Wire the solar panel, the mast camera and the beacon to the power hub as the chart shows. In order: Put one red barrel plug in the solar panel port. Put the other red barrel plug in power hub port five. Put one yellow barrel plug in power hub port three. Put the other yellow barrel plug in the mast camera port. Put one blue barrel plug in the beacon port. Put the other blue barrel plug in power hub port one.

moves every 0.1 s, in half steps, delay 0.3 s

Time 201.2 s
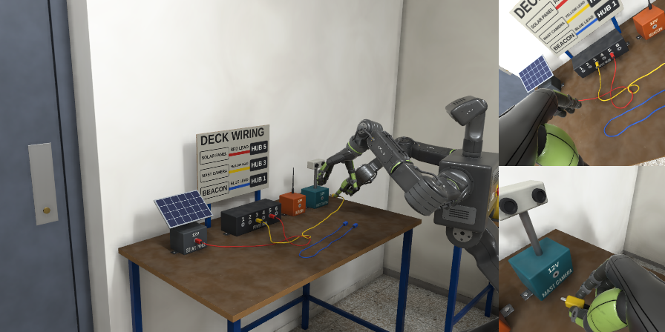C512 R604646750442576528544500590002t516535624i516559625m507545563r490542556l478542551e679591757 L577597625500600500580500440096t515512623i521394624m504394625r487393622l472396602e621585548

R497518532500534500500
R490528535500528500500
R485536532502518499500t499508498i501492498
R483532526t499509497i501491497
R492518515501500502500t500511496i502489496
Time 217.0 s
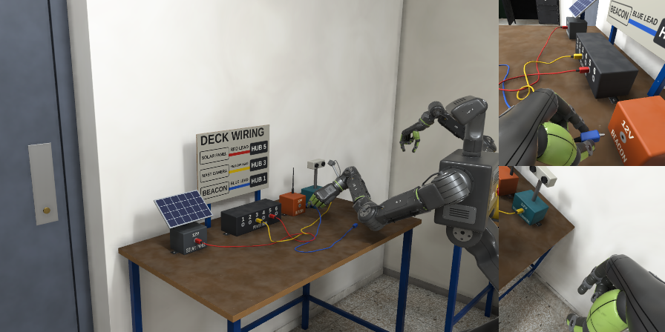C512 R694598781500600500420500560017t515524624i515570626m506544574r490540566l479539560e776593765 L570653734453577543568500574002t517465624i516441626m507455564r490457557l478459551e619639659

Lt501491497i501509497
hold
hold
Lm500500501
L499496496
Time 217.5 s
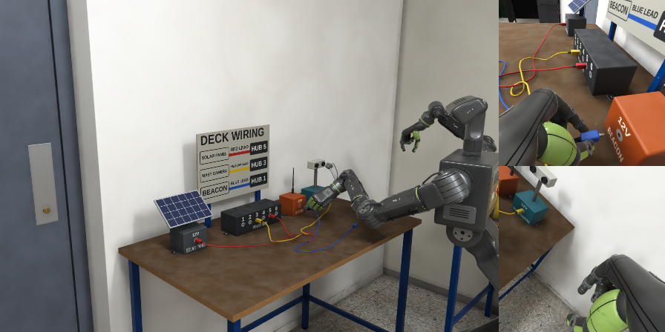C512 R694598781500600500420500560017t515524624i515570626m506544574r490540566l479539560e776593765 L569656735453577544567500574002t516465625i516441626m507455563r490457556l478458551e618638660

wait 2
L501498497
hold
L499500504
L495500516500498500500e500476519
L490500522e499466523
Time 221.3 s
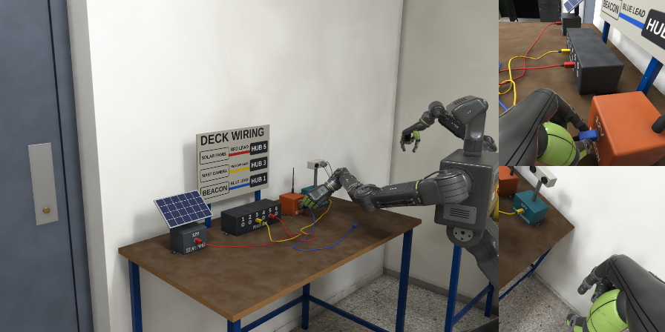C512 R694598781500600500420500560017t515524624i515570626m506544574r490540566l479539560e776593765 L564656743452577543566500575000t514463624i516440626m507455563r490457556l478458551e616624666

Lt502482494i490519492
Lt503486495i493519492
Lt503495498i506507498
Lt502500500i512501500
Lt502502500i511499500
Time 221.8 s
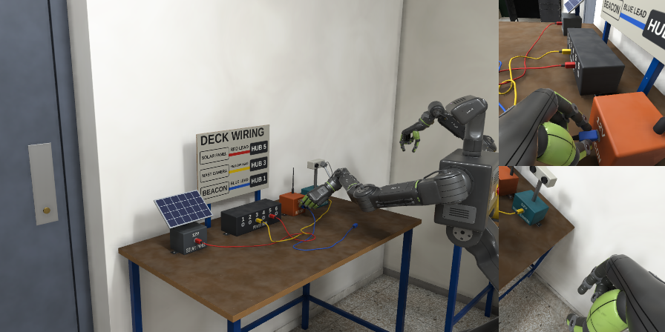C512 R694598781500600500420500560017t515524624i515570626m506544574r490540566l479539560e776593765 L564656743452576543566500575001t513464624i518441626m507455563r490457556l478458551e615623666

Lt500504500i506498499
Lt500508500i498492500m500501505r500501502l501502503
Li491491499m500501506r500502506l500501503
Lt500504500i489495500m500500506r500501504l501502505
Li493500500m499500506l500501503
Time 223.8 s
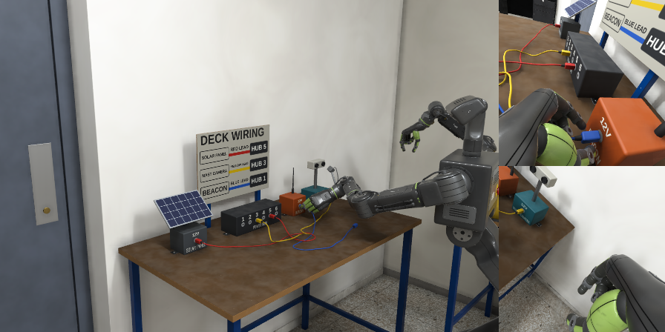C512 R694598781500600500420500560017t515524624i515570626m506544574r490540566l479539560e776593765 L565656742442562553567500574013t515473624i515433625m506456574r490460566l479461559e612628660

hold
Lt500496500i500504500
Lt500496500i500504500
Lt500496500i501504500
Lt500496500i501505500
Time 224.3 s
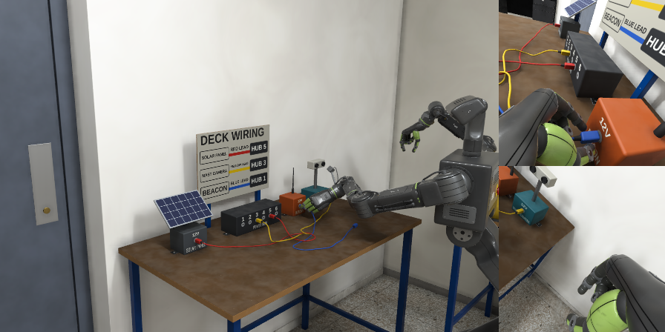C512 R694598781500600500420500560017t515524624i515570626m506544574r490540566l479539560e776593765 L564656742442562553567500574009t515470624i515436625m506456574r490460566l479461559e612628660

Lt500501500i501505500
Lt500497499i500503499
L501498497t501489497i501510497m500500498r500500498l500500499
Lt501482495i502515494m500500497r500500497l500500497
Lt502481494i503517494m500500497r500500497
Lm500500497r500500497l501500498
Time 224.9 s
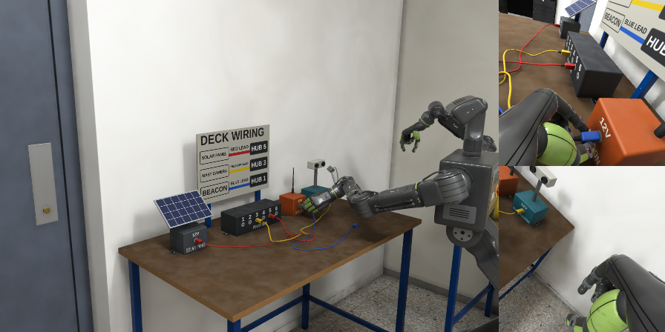C512 R694598781500600500420500560017t515524624i515570626m506544574r490540566l479539560e776593765 L564656742442562553567500574004t515467624i516441626m506456574r490460566l479461559e612628660

Lm500500497r500500497l501499498
Li502518493m500500497r500500497l501499498
Lm500500497r500500497l500500498
Lm500500497r500499497l500500498
hold
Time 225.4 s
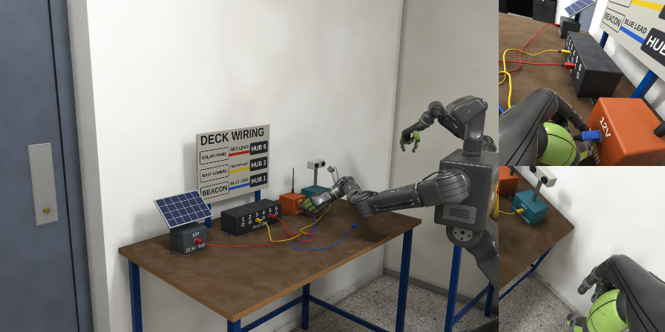C512 R694598781500600500420500560017t515524624i515570626m506544574r490540566l479539560e776593765 L565656742442562553567500574001t515465624i517441626m506456569r490460561l479460555e612628660

Lm500500497r500499498l500499498
hold
Lt502478492i504521491m500499498r500499499l500499499
L500498500t504468485i506531484r500498499
L501498502500498500500t504466483i506533482
L500496506m500500499e507488515
L499498509i506534482e505484515
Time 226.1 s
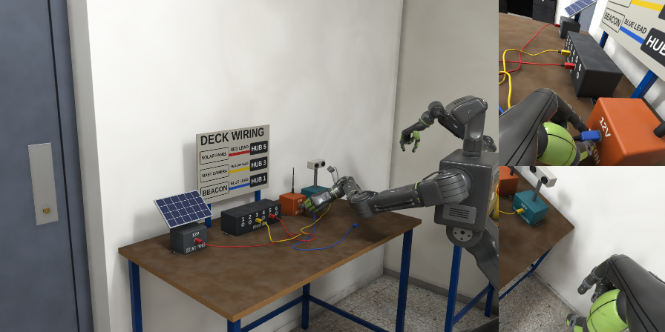C512 R694598781500600500420500560017t515524624i515570626m507544574r490540566l479539560e776593765 L565656742442562553567500574001t515465624i516441626m506455564r490459557l478459552e612628660

L497498511e505484515
L493498513e505484515
L495498512
L495498510
hold
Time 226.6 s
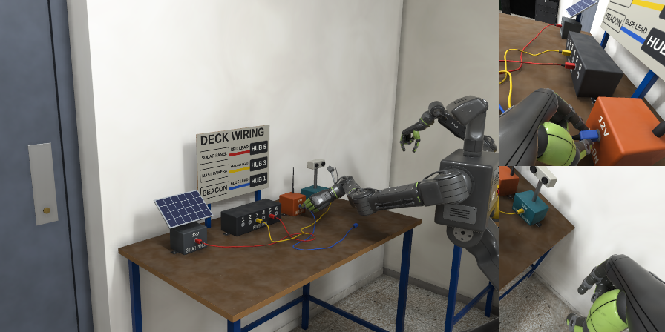C512 R694598780500600500420500559017t515524624i515570626m507544574r490540566l479539560e776593765 L565656743441562552566500575000t514463624i516441626m506455563r490457556l478458551e612626662

hold
L497500505t505472487i506532484l500500499
L500500500t504475489i505528487
L503500495t504477491i505526489
L504498492t503479492i504524490
L505498494t503480492
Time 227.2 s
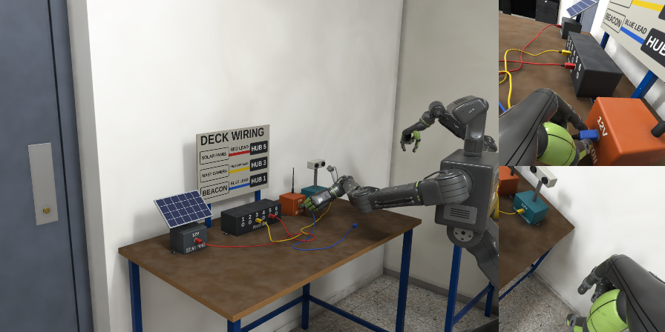C512 R695598780500600500420500560017t515524624i515570626m506544574r490540566l479539560e776593765 L565656743441562552566500575000t514462623i516440626m506455563r490457556l478458551e612625662

Lt502480492i504522491
Lt502481493i504521492
hold
Lt501482493i503520492
L501496497t500489496i501514495m500500502r499501502l500501501
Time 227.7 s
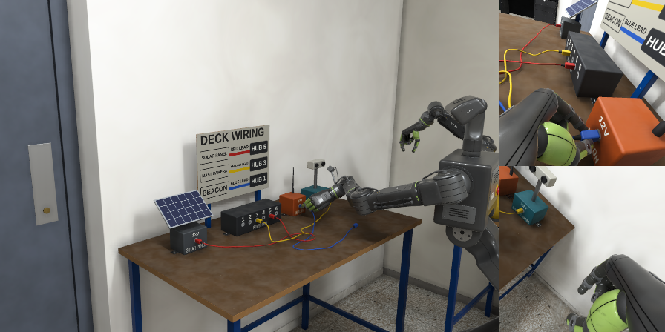C512 R694598781500600500420501560017t515524624i515570626m506544574r490540566l479539560e776593765 L565656742442562552567500575001t515463624i515441626m506455563r490457556l478458551e611625661

L499496498t500502499i500500498m500501504r500503504l501501503
L499496498t499511500i499491499m500503508r500502508l501502507
Lt499512500i499490500m500501508r500501507l501501505
Li499491500m500500506
L499498498t500504500i500497500r500500502l500500502
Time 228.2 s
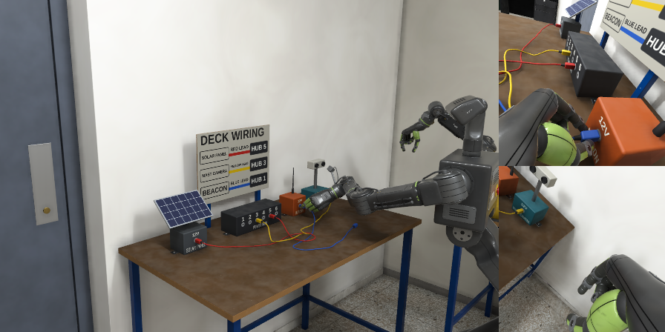C512 R694598781500600500420500560017t515524624i515570626m506544574r490540566l479539560e776593765 L565656742442562552567500574003t516466624i516439625m506456566r490459559l478460553e611625661

Lm500500502
Lt500499500r500500501l500500502
L501494496
L505476490
L512458484
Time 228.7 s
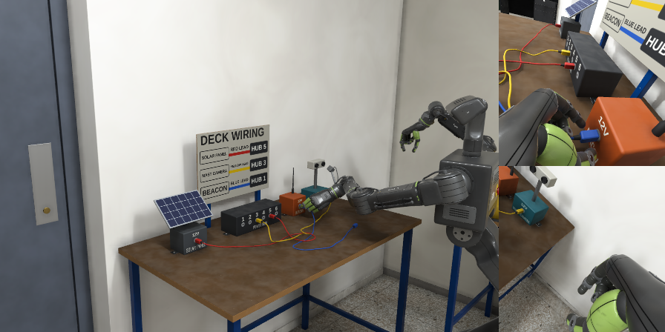C512 R694598781500600500420500560017t515524624i515570626m507544574r490540566l479539560e776593765 L565656743442562552567500574018t515477624i515430625m506457574r490460566l479461558e611625661

L521452475499508498500
L531458465499520496500
L535476458497528497500e455498436
L535492458497532497500
L535500458495534497500
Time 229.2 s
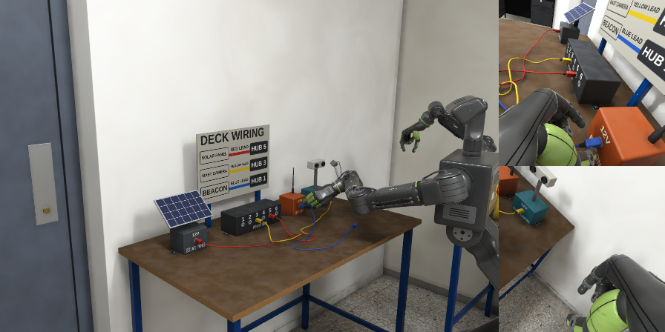C512 R694598781500600500420500560017t515524624i515570626m506544574r490540566l479539560e776593765 L568648739444563555570500571017t515475624i515430625m506457574r490460566l479461559e608624657

L538502459495536497500
L538502459495536497500
L536502460495536497500e476496430
L536502460495536497500e479492431
L534500460495534497500e481492433
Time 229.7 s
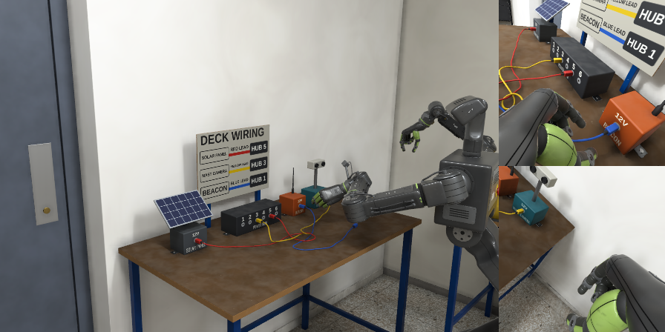C512 R694598781500600500420500560017t515524624i515570626m506544574r490540566l479539560e776593765 L579646729465566566588500547017t515475624i515430625m506457574r490460566l479461559e597625639

L536500460495534497500e486492433
L536498462495536497500e488486433
L536500462495536497500
L534500462496536499500
L534500462496536499500
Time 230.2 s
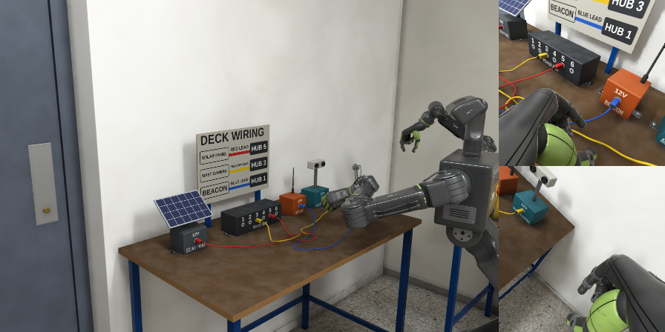C512 R694598781500600500420500560017t515524624i515570626m507544574r490540566l479539560e776593765 L589647719489570571599500516017t515475624i515430625m506457574r490460566l479461559e592624620

L536500462496534499500
L536500462496534501500
L536500462496536501500
L536500462496536499500e505474442
L534502462496536499500e507470448
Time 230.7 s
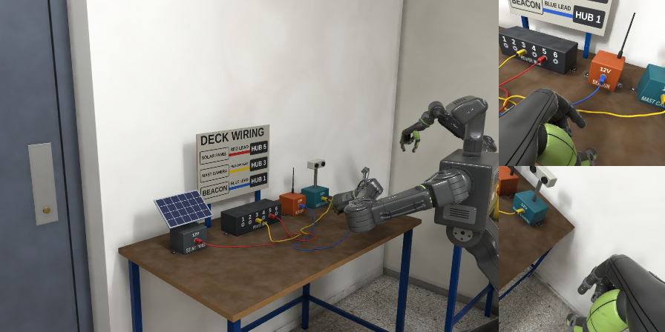C512 R694598781500600500420500560017t515524624i515570626m506544574r490540566l479539560e776593765 L600648709512573567599500483017t515475624i515430625m506457574r490460566l479461559e591620603

L533510465496534501500
L530522468496530501500
L519534480498518501500
L508540491500508500500
L501526497
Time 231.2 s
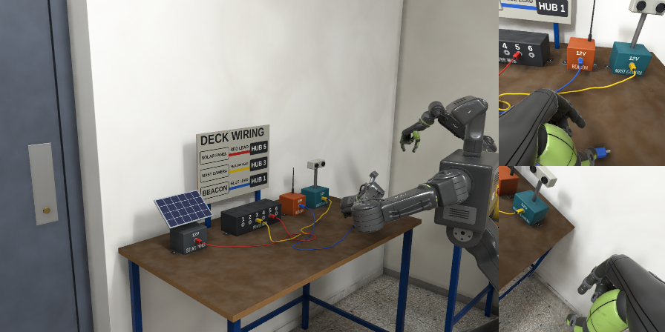C512 R694598781500600500420500560017t515524624i515570626m506544574r490540566l479539560e776593765 L610650699531576557588500452017t515475624i515430625m506457574r490460566l479461559e593615588

hold
hold
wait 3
L498500501
hold
hold
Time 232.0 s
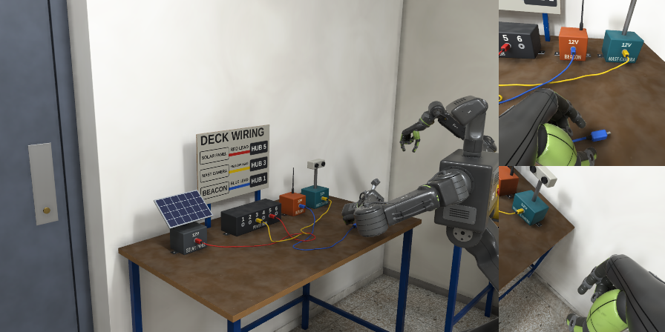C512 R694598781500600500420500560017t515524624i515570626m506544574r490540566l479539560e776593765 L612656697534576555585500447017t515475624i515430625m506457574r490460566l479461559e595617584

hold
L503508516
L504518534
L505526536
L502528527
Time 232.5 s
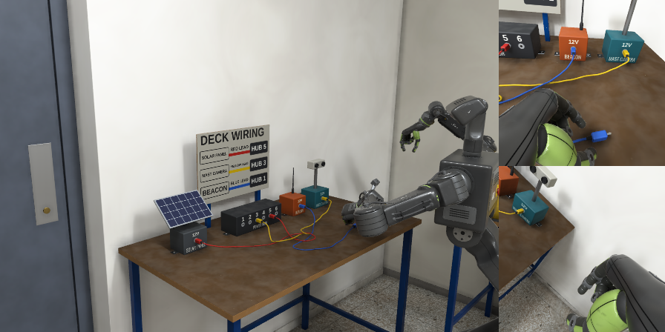C512 R694598781500600500420500560017t515524624i515570626m506544574r490540566l479539560e776593765 L612657698534576555585500447017t515475624i515430625m506457574r490460566l479461559e595617584

L501528510
L502524499
L501514497
hold
L499506498498500501500t500497500i500503500
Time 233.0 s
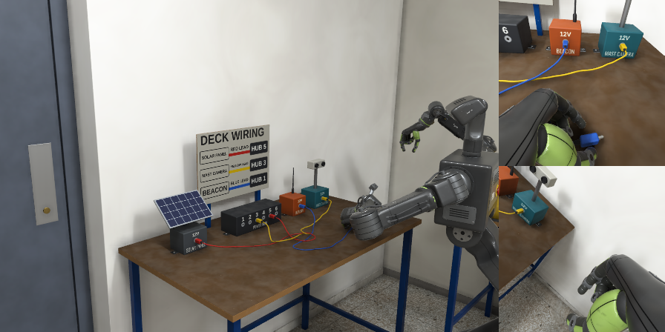C512 R694598781500600500420500560017t515524624i515570626m506544574r490540566l479539560e776593765 L613664705534576555585500447017t515475624i515430625m506457574r490460566l479461559e594623592

Lt500491498i501510498m500500497r500500497l500500498
Lt501484496i502516496
L501504497m500500497r500500497l501499497
L499500496t500490498i501509498m500500497r500500497
L499496496t499491498m500500497r500500497l501499498e497492499
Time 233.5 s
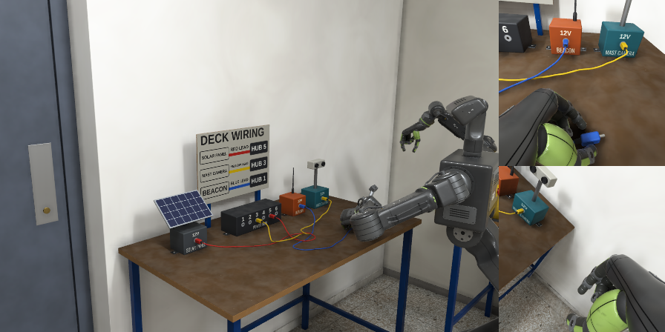C512 R694598781500600500420500560017t515524624i515570626m506544574r490540566l479539560e776593765 L613665705534576555585500447009t517470623i516436624m507457572r490460564l478461558e594624592

Lt499490497i501509497m500500497r500500497l500500498e498492501
Lt499491498i500509498m500500497r500500497l500500498
Lt500497499i500504499m500500497l500500498
Lt500498500i500502500m500500497r500499498l500499498
Lm500499498r500499498l500499498
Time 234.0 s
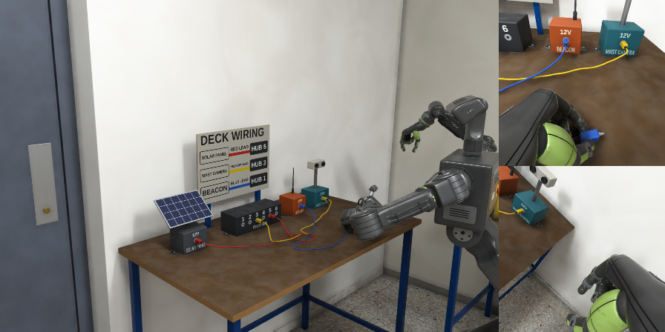C512 R694598781500600500420500560017t515524624i515570626m506544574r490540566l479539560e776593765 L613665705534577554585500447001t516465623i517440624m507457568r490460560l479460554e594623592

Lt500496499i500504499
Lm500499499r499499499
L499496498r499498499
L499476498
L499454498
L496436499500498500500
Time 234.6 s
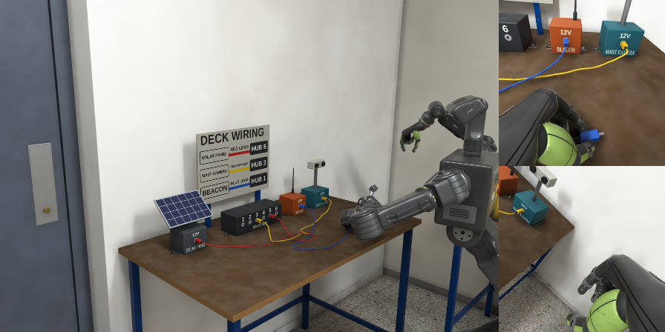C512 R694598781500600500420500560017t515524624i515570626m506544574r490540566l479539560e776593765 L613665705534577554585500447003t516466623i516440624m507456564r490459557l478458552e594623592

L491430497500496500500
L469434489501488502500e493462490
L445446479500478500500e497466476
L426468470500470500500e503478468
L414488466500466500500e507490469
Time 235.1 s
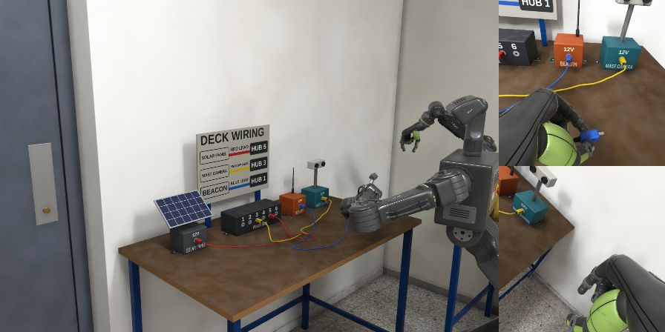C512 R694598781500600500420500560017t515524624i515570626m506544574r490540566l479539560e776593765 L611651704532577555586500449003t516466623i516440624m507455564r490457556l478458551e592617592

L408498466500466500500e507490475
L408502466500464500500
L410502467501464502500
L408502468501462502500
L408500468500462500500
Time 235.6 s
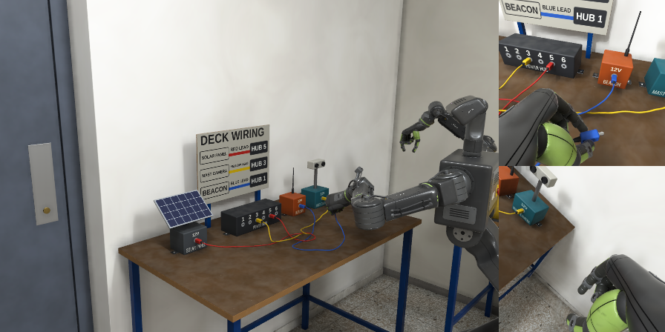C512 R694598781500600500420500560017t515524624i515570626m506544574r490540566l479539560e776593765 L588645697515577562597500476003t516466623i516440624m507455564r490457556l478458551e593611585

L408500466500464500500
L408500466500464500500e498496507
L410502467500464500500e495494512
L411500469499464503500t500495499i501506499
L411500469499464503500t500496499i501505499
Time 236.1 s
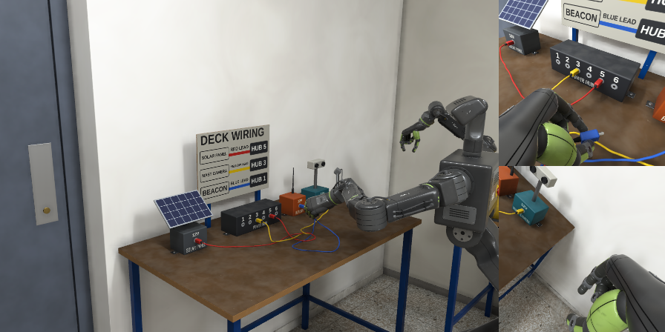C512 R694598781500600500420500560017t515524624i515570626m506544574r490540566l479539560e776593765 L562646688493576564599500511003t516466623i516440624m507455564r490457556l478458551e594612583

L409500469500462500500t500495499
L408502468500462500500t500493498i501507497
L409500469501464502500t500495499i501505498
L409500469501464502500t500493498i501507498m500499499e490500541
L411502471501464502500t500491497i501508497e489494545
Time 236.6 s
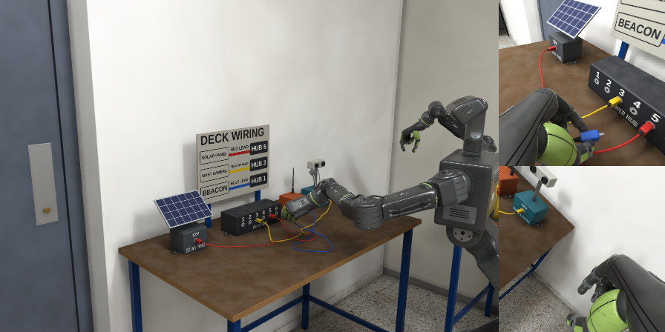C512 R694598781500600500420500560017t515524624i515570626m506544574r490540566l479539560e776593765 L537647679472577558590499544003t516466623i516440625m507456563r490457556l478458551e592612587

L415506474499466503500t500489497i501510497
L425516488498474501500t501488496i502511496
L439526500500482500500t501486495i502513495l500500499
L459532510501490502500
L478532515i502514495
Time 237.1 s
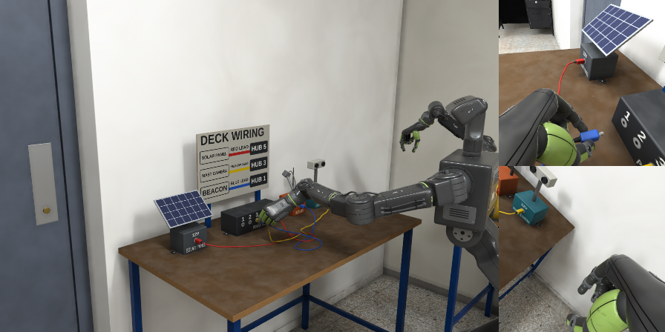C512 R694598781500600500420500560017t515524624i515570626m506544574r490540566l479539560e776593765 L512649671455577546571500570002t516465623i516441624m507455563r490457556l478458551e590612599

L493520511
Lt501489496i502512496
Lt500494498i501507498r500499499
Lt500496499i501505499
Ll500500501
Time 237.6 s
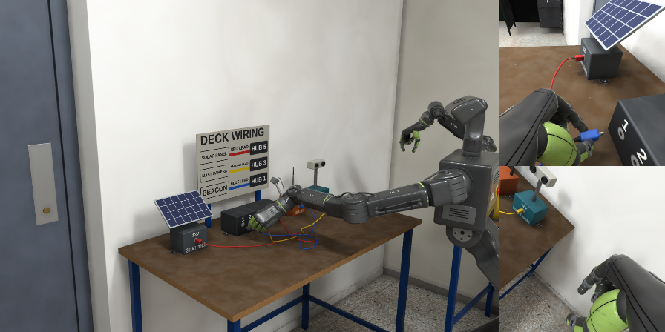C512 R694598781500600500420500560017t515524624i515570626m507544574r490540566l479539560e776593765 L504656674452577543567500574002t516464623i516441624m507455563r490457556l478458551e589615610

Lm500501501r500501501
L497498505t501494499l501500501
L493496513499500498500
L493494519499498498500
L491492519497498499500
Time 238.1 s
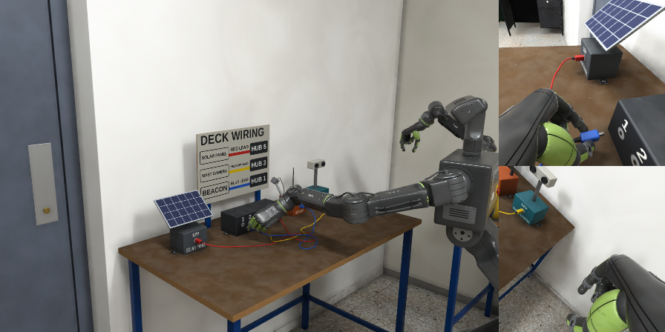C512 R694598781500600500420500560017t515524624i515570626m506544574r490540566l479539560e776593765 L504656674452577543567500574003t516466624i516440625m507455563r490457556l478458551e589615610

L493494517
L491496513t500494498i501507498
L490498507
L490498507
L494498506
